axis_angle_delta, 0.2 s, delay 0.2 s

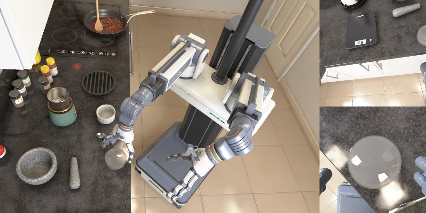R 588 -102 64, 31 4 -95, 12 -99 0, 114, tips 0 -66 146, 12 65 147, -12 66 147. L 604 160 273, 61 -41 -68, -74 -61 -29, 126, tips 0 75 145, 12 -74 147, -12 -74 147. Camera 935 250 1033, -54 -31 -78, -64 76 14

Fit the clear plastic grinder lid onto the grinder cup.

right position: 1.0 -0.1 -3.9; rotation: -0.01 0.06 1.00 0.5; gripper: 10.2; thumb: 0.0 0.8 0.2; index: 0.0 -0.7 0.1; middle: 0.0 -0.7 0.1
left position: 0.0 0.0 0.0
